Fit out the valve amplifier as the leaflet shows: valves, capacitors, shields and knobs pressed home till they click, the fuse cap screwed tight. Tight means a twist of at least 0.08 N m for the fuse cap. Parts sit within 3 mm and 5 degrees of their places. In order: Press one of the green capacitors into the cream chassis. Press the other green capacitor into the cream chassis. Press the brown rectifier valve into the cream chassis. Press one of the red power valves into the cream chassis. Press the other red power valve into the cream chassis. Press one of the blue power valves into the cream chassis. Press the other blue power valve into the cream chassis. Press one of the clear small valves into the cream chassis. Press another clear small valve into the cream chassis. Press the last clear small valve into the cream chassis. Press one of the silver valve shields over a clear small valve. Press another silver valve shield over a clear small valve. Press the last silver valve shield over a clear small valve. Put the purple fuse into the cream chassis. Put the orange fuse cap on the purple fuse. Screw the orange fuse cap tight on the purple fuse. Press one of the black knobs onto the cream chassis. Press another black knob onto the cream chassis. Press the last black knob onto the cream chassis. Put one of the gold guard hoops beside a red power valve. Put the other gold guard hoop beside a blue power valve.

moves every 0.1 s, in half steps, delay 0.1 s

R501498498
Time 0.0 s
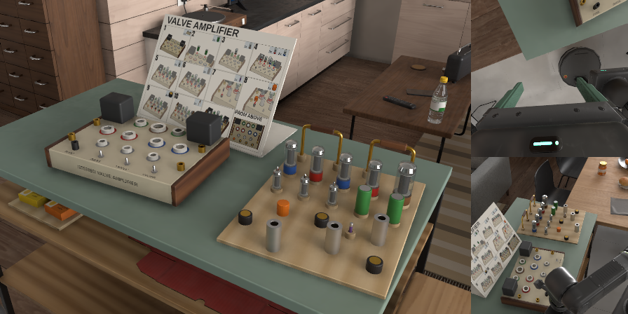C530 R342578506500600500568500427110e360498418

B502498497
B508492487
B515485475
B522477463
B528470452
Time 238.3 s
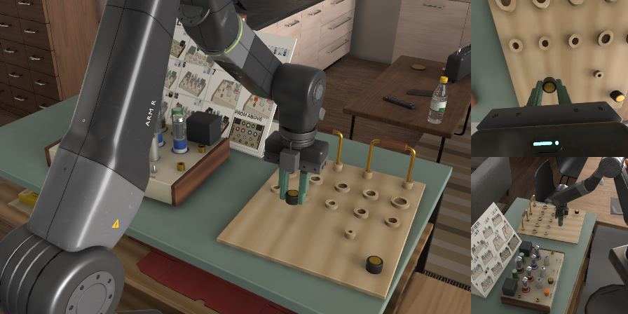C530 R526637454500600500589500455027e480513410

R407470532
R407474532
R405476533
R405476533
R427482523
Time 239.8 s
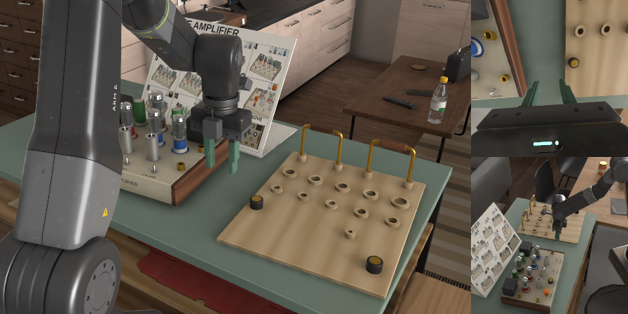C530 R494628466500600499589500455043e460507407

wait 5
R501498498
hold
R501500498
hold
hold
R516504496
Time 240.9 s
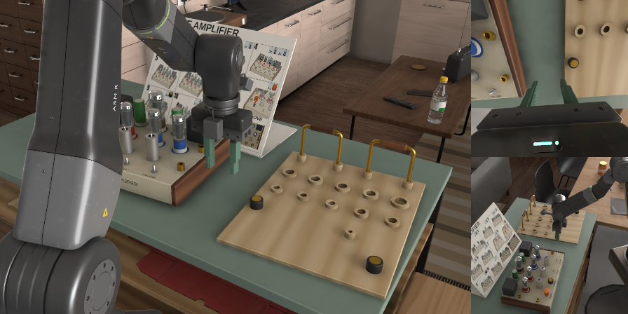C530 R494628466500600499589500455043e460507407

R535512492
R555522489
R567528486
R563534487
R547534491502500500500
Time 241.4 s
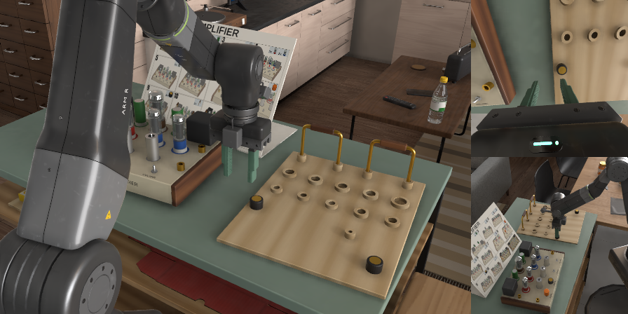C530 R505633464500600499589500455043e467510411

R527530494
R511524495
R503512497
hold
hold
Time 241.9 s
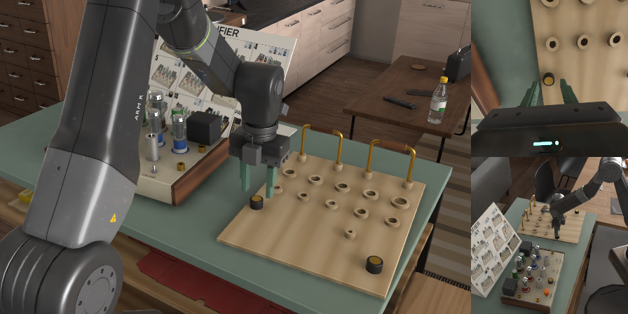C530 R512640463500600500589500455043e472514415

hold
R498516499
R496534499
R496536499
R500526498
R499514496
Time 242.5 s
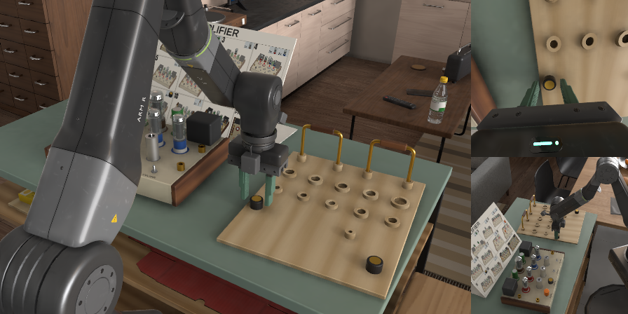C530 R512646463500600500589500455043e473516418

R500502498
hold
R500498498500500500460
R500498498500500500460
R500498498500500500460
hold
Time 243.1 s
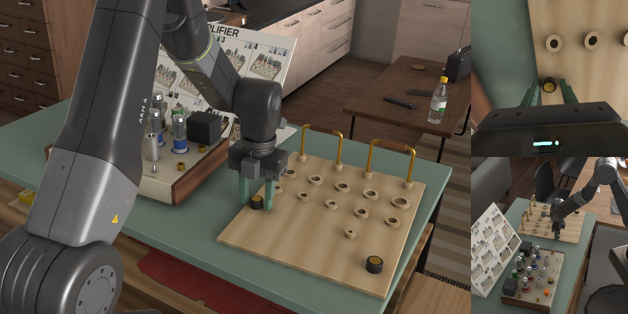C530 R512648463500600500589500455043e474517419

R500500500500500500465
hold
hold
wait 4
R498482499
R494462499
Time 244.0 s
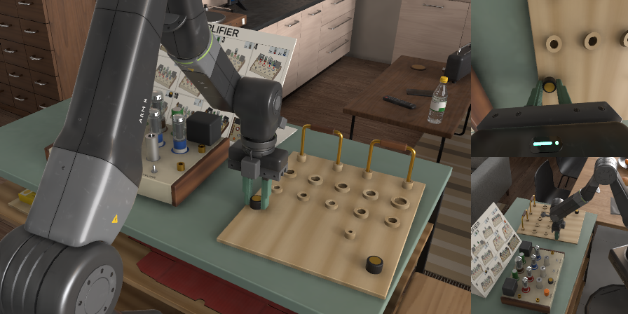C530 R512648463500600500589500455027e474517419

R482446502
R471438507
R454440513
R439446519
R425454522
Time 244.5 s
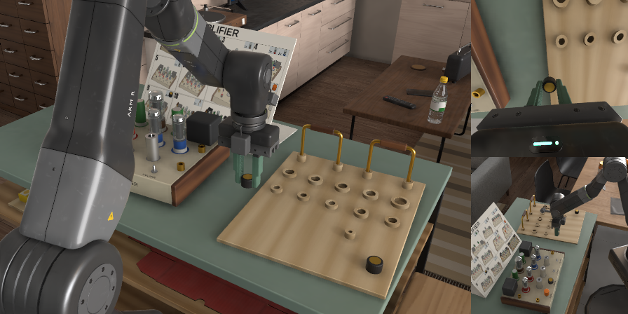C530 R503633466500600500589500455027e465509410

R415462524
R409472526
R408476528
R406482528
R406486528
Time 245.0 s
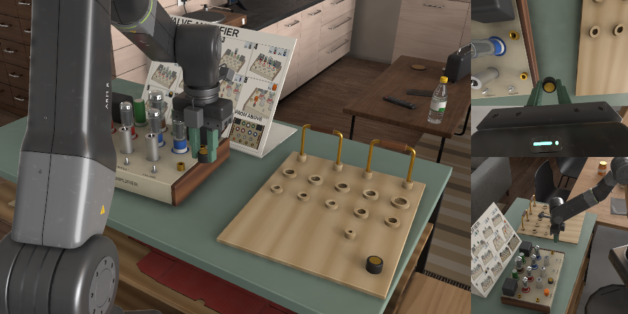C530 R482625473500600500589499455027e455506407

R406488528
R406490528
R408492528
R412496527
R425500522
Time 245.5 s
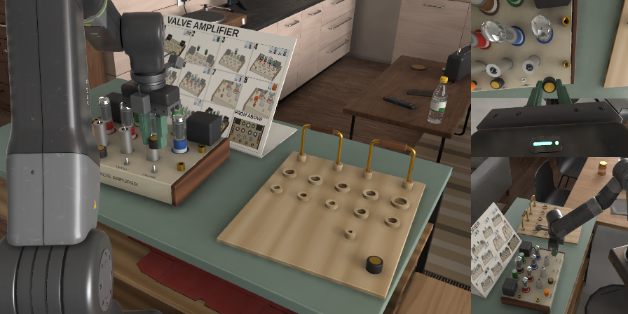C530 R456622481500600500589499455027e444507409

R440504516
R460510512
R479514505
R492508502
hold
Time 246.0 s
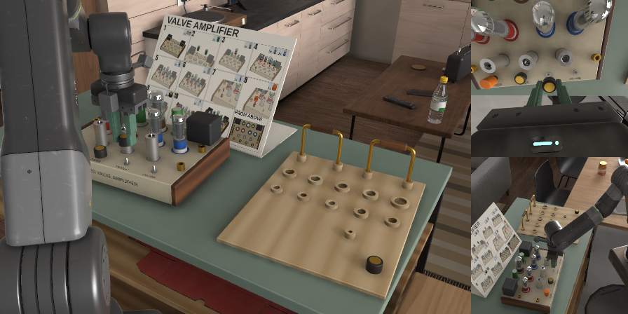C530 R441624486500600499589500455027e438509412

hold
hold
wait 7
R502516500
R504534499502500500500
R503536497
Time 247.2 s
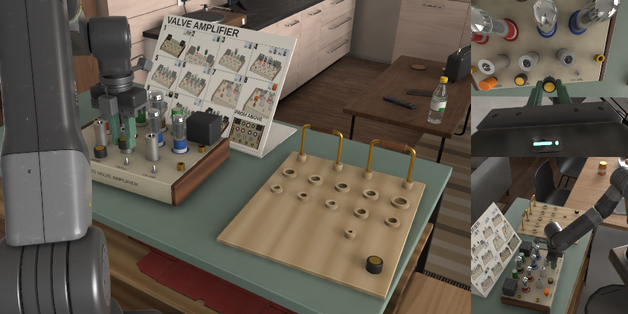C530 R441627486500600500589500455027e438510413

R501526496
R500518498
R500514500
R501508498
hold
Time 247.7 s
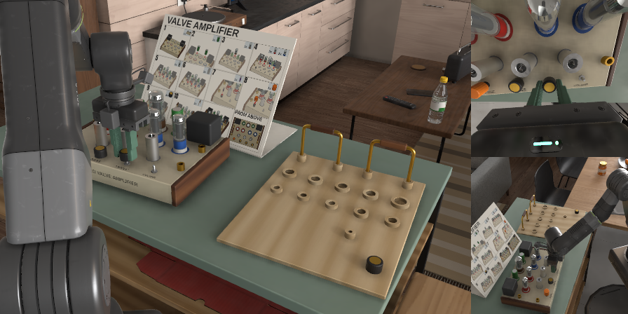C530 R441633486500600500589500455027e437512417

hold
hold
R502508500
R502518500
R501520498
R501516498
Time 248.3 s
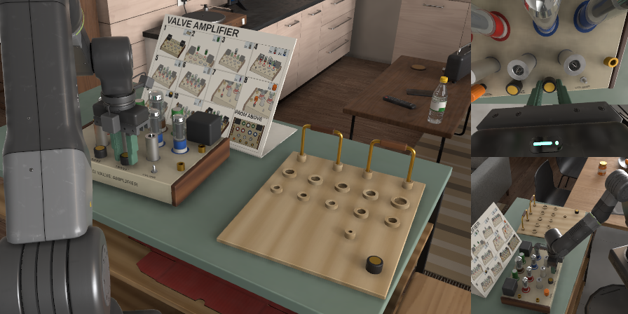C530 R441635486500600500589500455027e437513419

R502516500
hold
hold
R502508500
R502500500500500500517
hold
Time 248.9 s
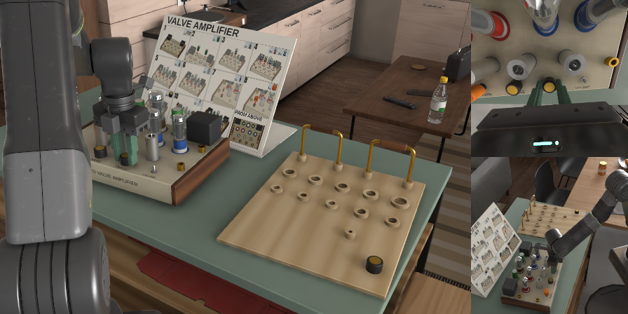C530 R441635486500600501589500455027e437513419

hold
R502498500
R501498498
hold
R501496498
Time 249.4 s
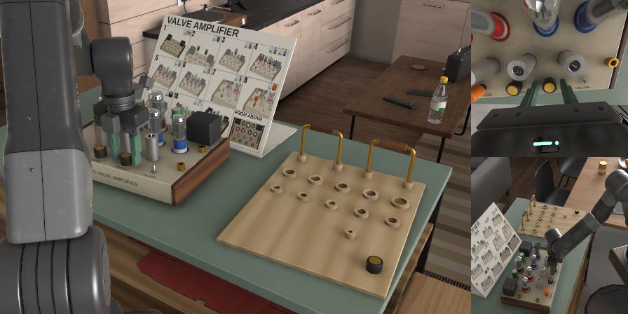C530 R441635486500600501589500455044e437513419

R503478497
R511460493
R528452481
R548458470
R570476459
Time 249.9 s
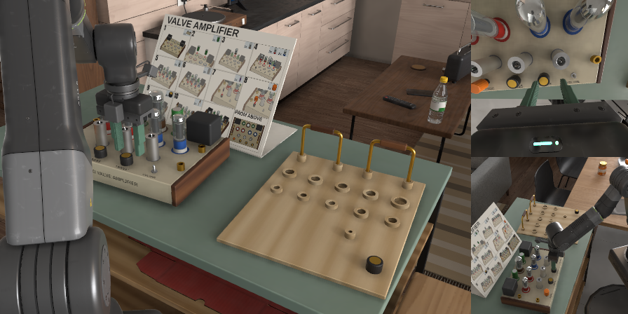C530 R446627483500600501589500455044e439510413

R589494450
R596504444
R595508442
R595508442
R595508442
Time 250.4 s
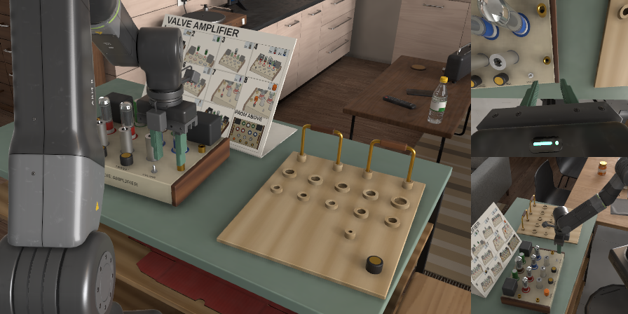C530 R472627468500600501589501455044e451504404

R596508444
R596510444
R595510442
R596508444
R594508445
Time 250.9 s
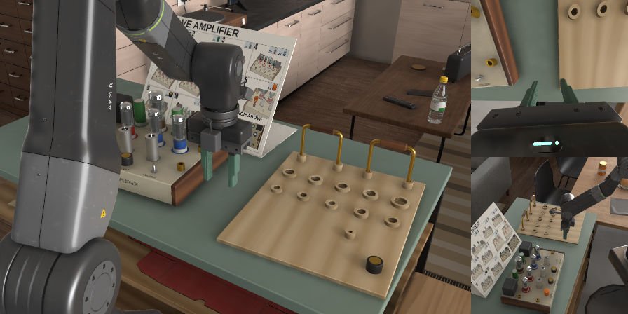C530 R496629454500600501589501455044e460504400

R593510443
R595510442
R596510444
R596510444
R596512444
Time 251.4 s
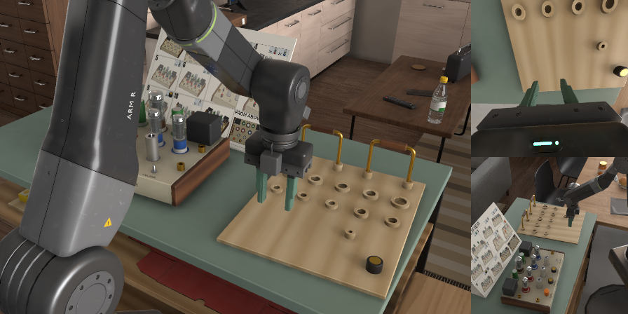C530 R522632439500600501589501455044e472505398

R596512444
R596512444
R594514445
R590516446
R579518452
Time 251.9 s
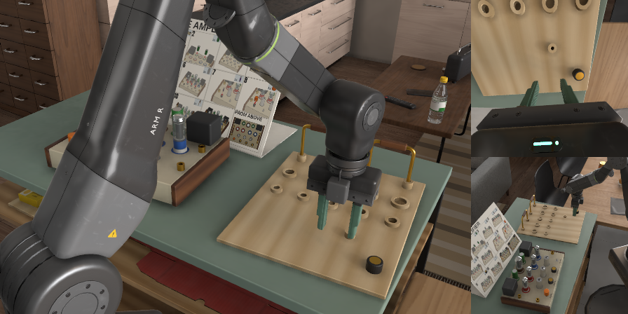C530 R548636424500600501589501455044e488510396

R565518462
R543516473
R525514484
R511508493
hold
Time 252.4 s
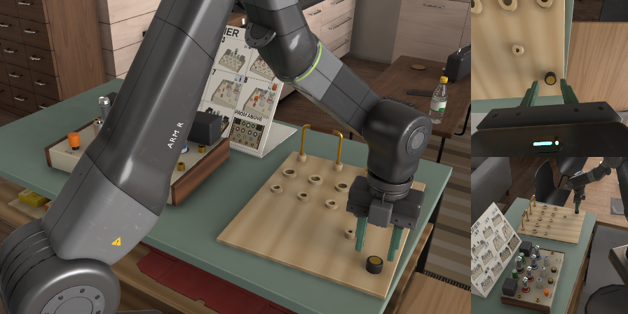C530 R561640416500600501589500455044e499515395

R500500498
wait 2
R498498499
R496498499
R494496499
hold
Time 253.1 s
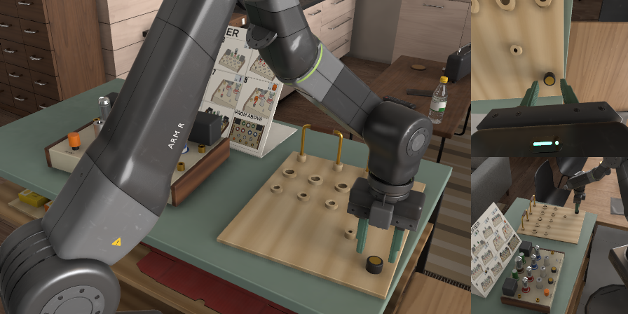C530 R561641416500600501589500455044e500516395

hold
hold
R500516498498500500500
R502532500
R500534500
R498526499
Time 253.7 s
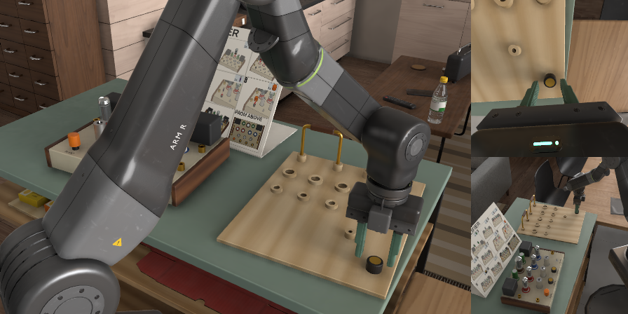C530 R561644416500600500589500455044e502517396

R498514499
hold
hold
R500498498500502500460
R500498498500502500460
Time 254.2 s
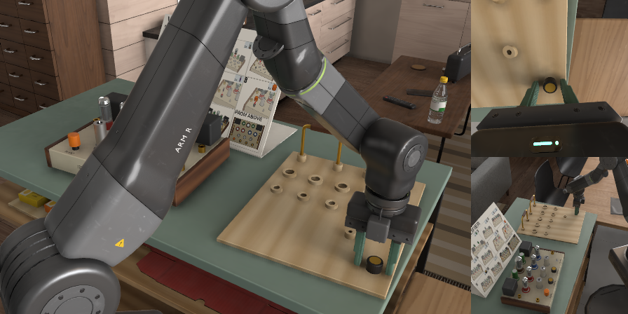C530 R561648416500600500589500455044e504519398

R498500499500500500460
hold
R498498499
R500498498500500500473
hold
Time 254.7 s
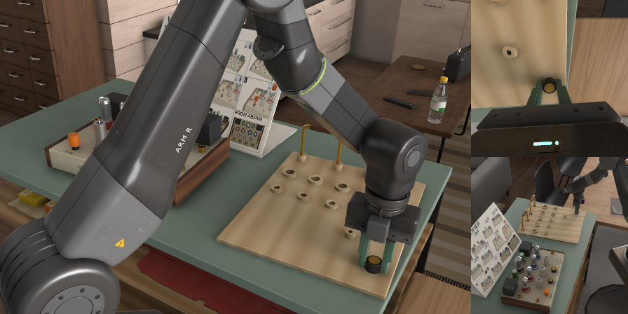C530 R561648416500600500589500454027e504519398

hold
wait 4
R490484502
R480468509
R458460522
R438462535
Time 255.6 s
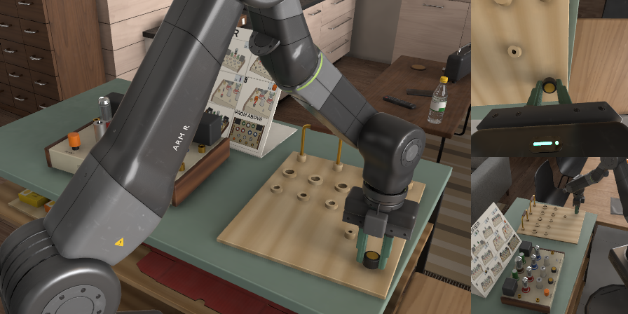C530 R559645417500600500589500454027e501517397

R424466545
R417468549
R413472549
R411476548
R413478547
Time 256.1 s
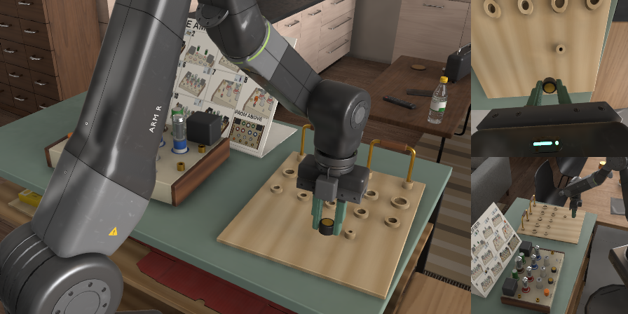C530 R537635431500600499589499454027e481508398

R413478549
R413478549
R413480549
R413482549
R413482549
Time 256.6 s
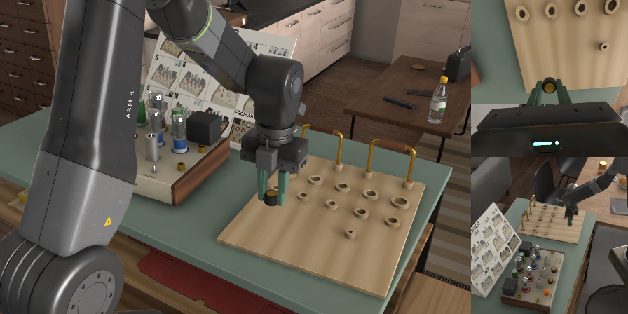C530 R515630444500600499589499454027e470505399

R411482550
R411482550
R414484551
R414484551
R413486549
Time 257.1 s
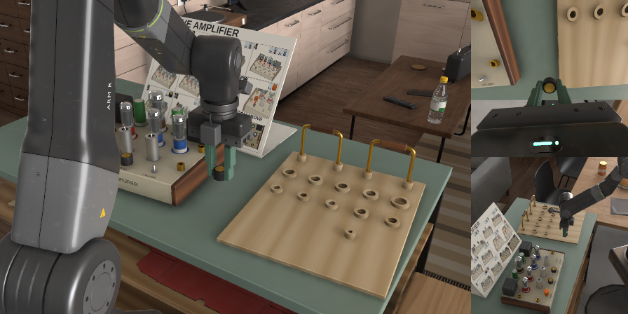C530 R491626458500600499589499454027e458503400

R413486549
R415488551
R419492548
R428496542
R442500532
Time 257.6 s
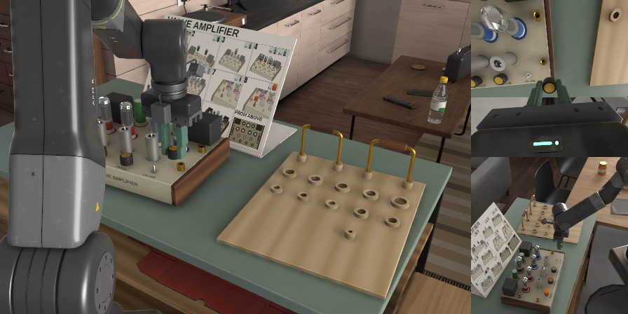C530 R467623472500600499589500454027e449505404

R460506522
R477510514
hold
R498500500
hold
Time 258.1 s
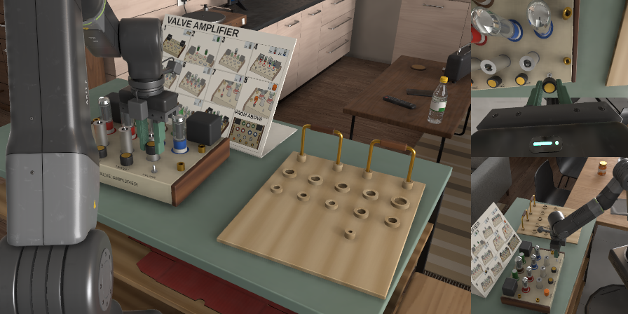C530 R457624478500600499589500454027e445507408

hold
hold
hold
R503500497
R505500497
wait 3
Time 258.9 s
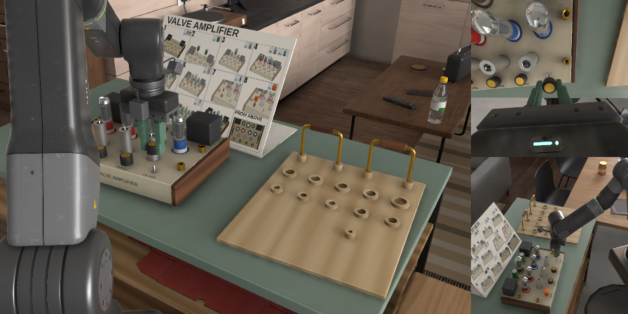C530 R458624478500600499589500454027e445506408

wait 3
R500516498
R498534499502498500500
R498536499
R500526498
R501520498
R501514498
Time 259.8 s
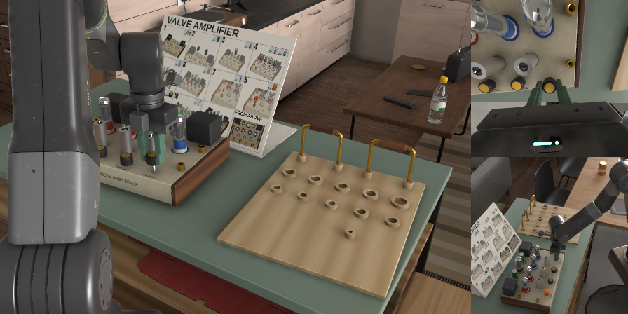C530 R457631478500600500589500455027e445509412

R502506500
hold
hold
R500508500
R500518500
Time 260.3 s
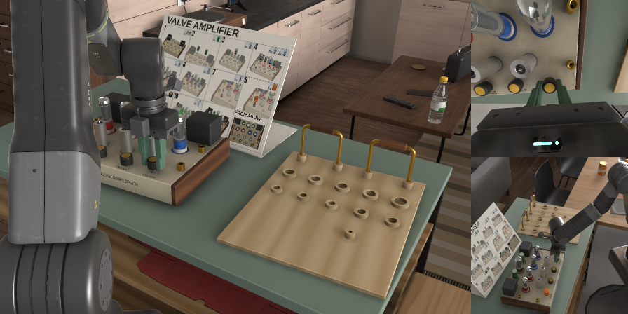C530 R458633478500600500589500455027e445509414

R502522500
R502518500
R502516500
hold
hold
R500508500
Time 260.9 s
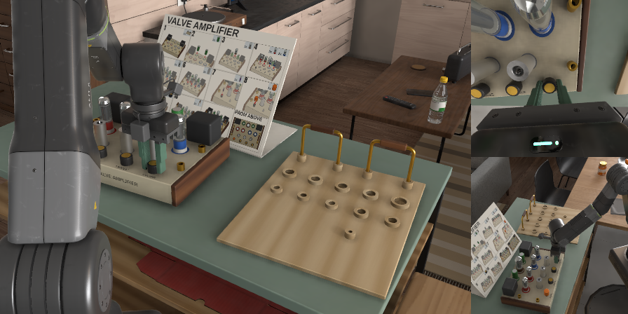C530 R457636478500600500589500455027e444510415

R502502500500500500516
R502500500
hold
hold
hold
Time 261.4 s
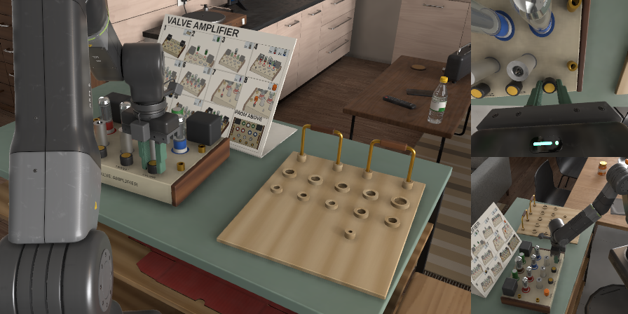C530 R458636478500600500589500455031e445510415

hold
R501494496
R501478498
R509464502
R529458508500492500500
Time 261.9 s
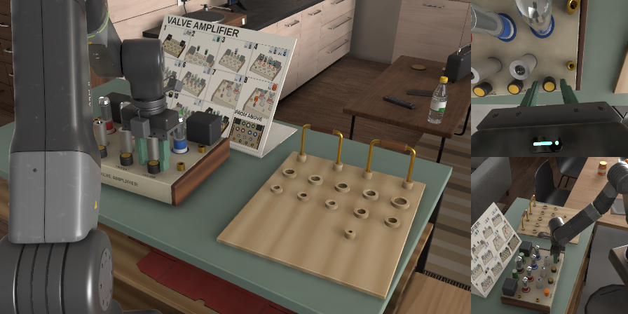C530 R458633478500600500589500455043e445510414

R548458513500482500491
R561470516500474500500
R568484519500468500500
R571490520500466500500
R571490520500466500500
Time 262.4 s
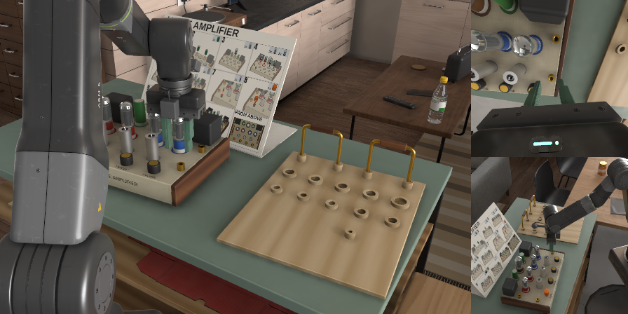C530 R473625483500600500597500476034e450509412

R570490518500464500500
R570490518500464498500
R570490518501466498500
R570490518500466500500
R571490520500464500500
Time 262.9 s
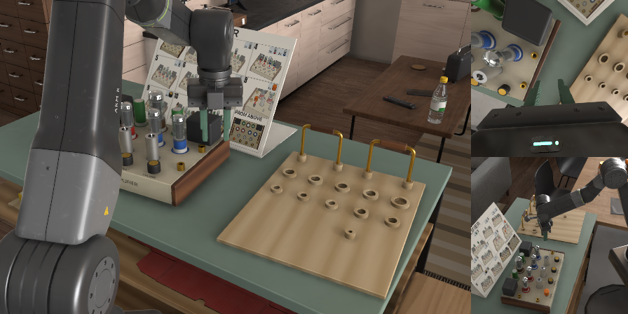C530 R492622488500600500600500509034e459512417

R571490520500464500500
R568490519500466500500
R568490519502466500500
R568490519501466498500
R570492518500464498500
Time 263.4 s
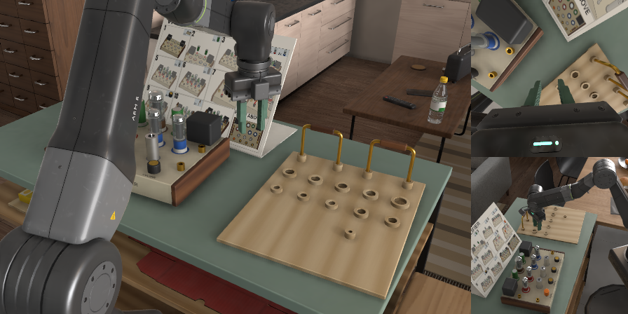C530 R511620494499600500591500541034e469518423

R571492520500464500500
R571492520500466500500
R568492519502466500500
R568494519502466500500
R568494519500466500500
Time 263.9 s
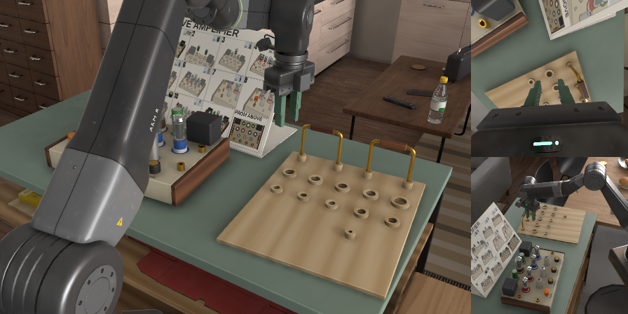C530 R531618500500600500572500569034e479526429

R568496519500466500500
R566500519501466498500
R559504517501470498500
R542508513500482500500
R526510506500494500500
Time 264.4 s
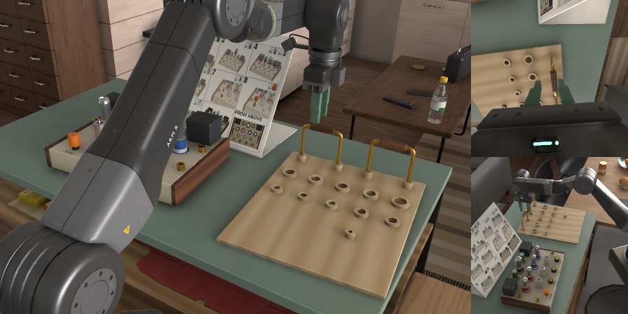C530 R549618505500600500548500588034e490538435

R511506502
hold
hold
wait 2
R495498497
hold
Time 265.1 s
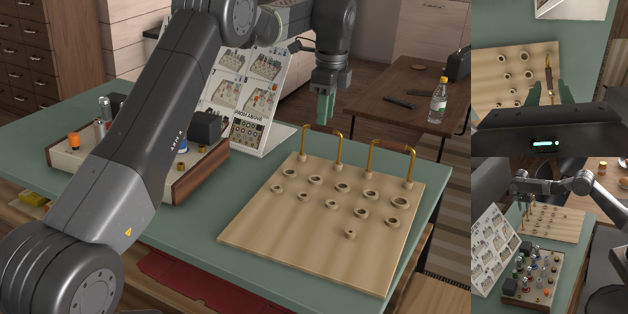C530 R551620506500600500547500588034e492542437

R496496499
hold
hold
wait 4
R497512497
R499528496
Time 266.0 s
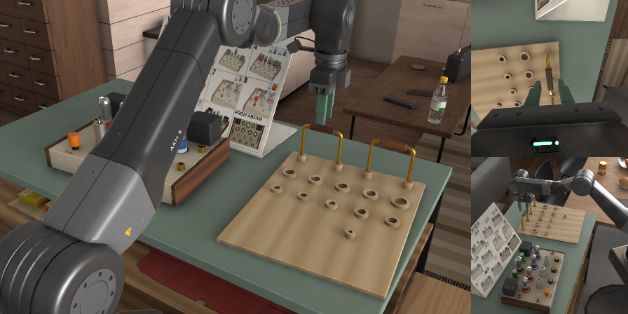C530 R551619506500600500547500588034e492542437

R500538498
R498538499
R498530499
R497520497
R500510498
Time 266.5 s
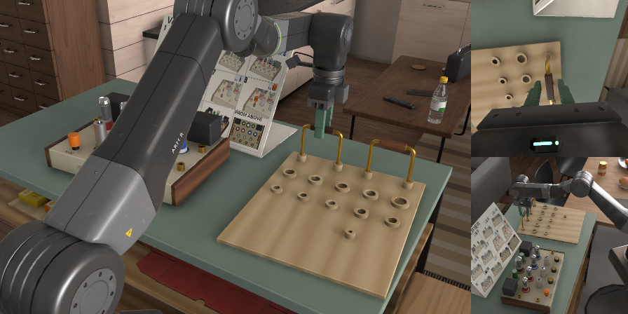C530 R551629506500600500547500588034e493544438

hold
hold
R497496497500498500466
hold
R498498499
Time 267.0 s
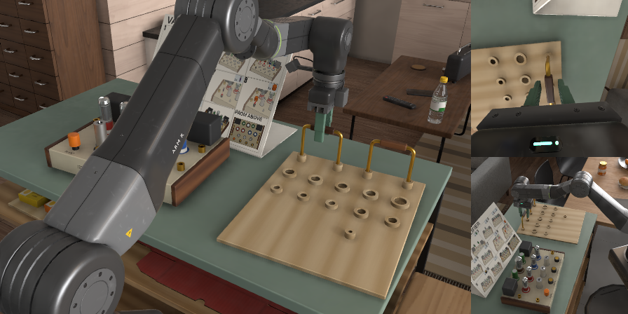C530 R551630506500600500546500589034e493545439

hold
hold
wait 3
R498480499
R498460499
R491440498502502500500
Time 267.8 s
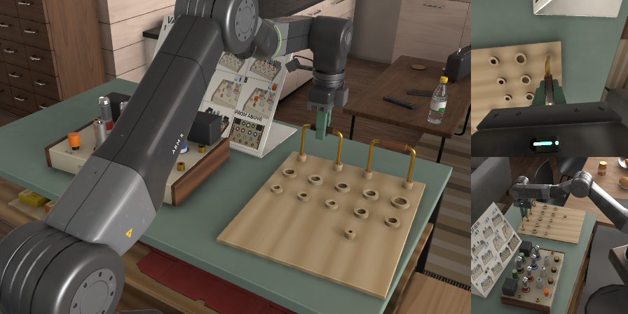C530 R551629506500600500546500589014e493544438

R484432500
R471428501500506500500
R458432504500512500500
R444436505500520500500
R430440506500526500500
